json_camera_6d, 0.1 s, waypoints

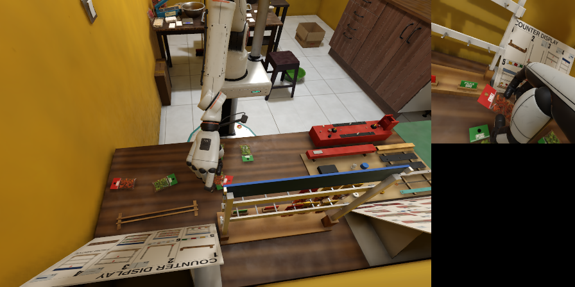R 0 140 711, 13 77 62, -30 63 -72, 25, tips 24 34 155, 24 97 156, 9 64 89, -14 60 80, -31 59 73. Base. Camera 743, 1 -61 -79
{"arm": {"position": [0.000, 0.140, 0.711], "rotation": [0.946, 0.093, -0.309, -0.297, 0.629, -0.719], "gripper": 0.025, "thumb": [0.024, 0.034, 0.155], "index": [0.024, 0.097, 0.156], "middle": [0.009, 0.064, 0.089], "ring": [-0.014, 0.060, 0.080], "little": [-0.031, 0.059, 0.073]}, "base": [0.000, 0.000, 0.000]}

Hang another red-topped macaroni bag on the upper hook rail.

{"arm": {"position": [0.026, 0.144, 0.693], "rotation": [0.904, 0.091, -0.418, -0.391, 0.575, -0.719], "gripper": 0.009, "thumb": [0.024, 0.041, 0.153], "index": [0.025, 0.090, 0.154], "middle": [0.009, 0.064, 0.089], "ring": [-0.015, 0.061, 0.079], "little": [-0.030, 0.059, 0.073]}, "base": [0.001, 0.001, 0.000]}
